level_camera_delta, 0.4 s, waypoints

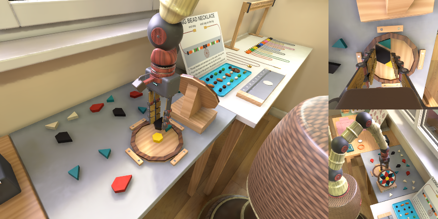R 5 385 405, -1 100 0, 72 1 -69, 36. Camera 1202, 3 64 77, 100 -5 0

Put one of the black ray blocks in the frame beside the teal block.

R500503500500500500498
